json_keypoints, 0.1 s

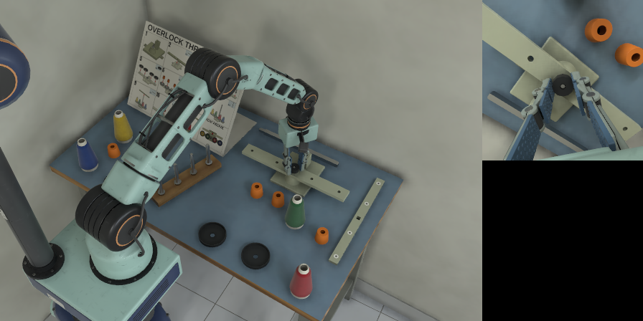R 612 -113 836, -1 -1 -100, -82 58 0, 30. Base. Camera -353 -582 2083, 54 37 -75, 56 -83 -1
{"arm": {"points": [613.1, -112.4, 956.0, 632.8, -127.6, 836.0, 592.1, -98.9, 836.0]}, "base": [0.0, 0.0, 0.000]}

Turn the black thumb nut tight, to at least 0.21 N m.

{"arm": {"points": [612.9, -113.4, 956.0, 637.7, -132.8, 836.0, 586.9, -95.6, 836.0]}, "base": [0.1, 0.0, 0.000]}
